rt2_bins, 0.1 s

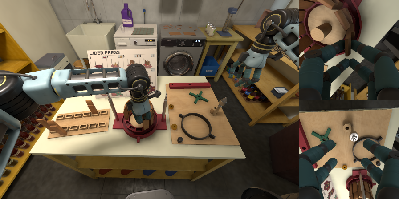R 499 -449 1104, -1 1 -100, -99 15 1, 45, tips 19 -30 131, 19 30 131, -19 30 131, -19 -30 131. L 421 -3 993, 3 1 -100, -92 -39 -3, 2, tips 19 8 131, 19 -11 131, -19 -5 130, -19 6 130. Base. Head -6 48. Camera 133 -11 1426, 67 -7 -74, -11 -99 0

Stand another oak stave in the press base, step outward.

0 128 128 128 128 128 128 153 128 128 128 128 128 128 128 128 128 128 128 128 128 128 128 128 128 128 255 128 128 128 128 128 128 128 128 128 128 128 128 128 128 128 128 128
